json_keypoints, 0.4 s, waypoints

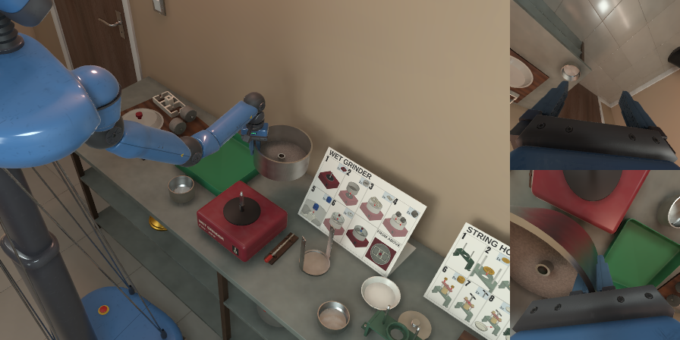R 662 -274 1027, 1 -1 -100, -47 88 -1, 11. L 335 663 1136, 13 24 -96, -50 85 15, 94. Base. Camera -480 -1097 2278, 59 42 -69, 59 -81 0
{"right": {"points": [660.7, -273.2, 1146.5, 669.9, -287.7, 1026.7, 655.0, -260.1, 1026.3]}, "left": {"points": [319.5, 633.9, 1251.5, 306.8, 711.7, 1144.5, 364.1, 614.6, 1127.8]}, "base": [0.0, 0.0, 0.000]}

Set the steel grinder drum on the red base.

{"right": {"points": [623.7, -263.6, 1161.9, 628.1, -282.6, 1043.0, 627.9, -262.7, 1041.5]}, "left": {"points": [316.6, 635.2, 1251.8, 304.2, 712.9, 1144.8, 361.5, 615.7, 1128.3]}, "base": [-0.2, 0.0, 0.000]}
